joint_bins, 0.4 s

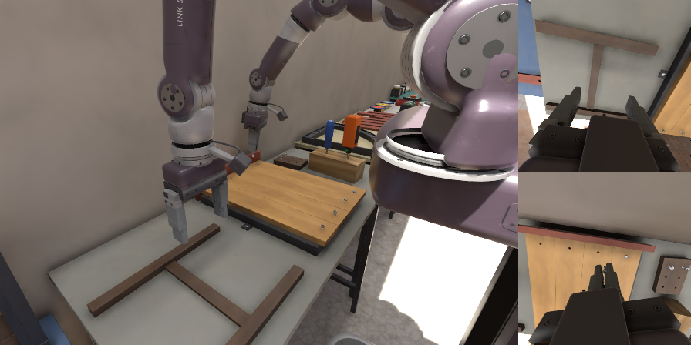R joints -7 55 11 75 3 30 -15, 579 -118 126, 15 5 -99, 32 -95 0, 8. L joints 17 45 -4 128 1 10 -19, 376 285 134, 1 0 -100, -1 -100 0, 84. Torso joints 789. Base. Camera 59 528 406, 55 -72 -41, -80 -60 -1

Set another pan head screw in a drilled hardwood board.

90 159 115 89 105 149 219 0 128 128 128 128 128 128 128 227 128 128 128 128
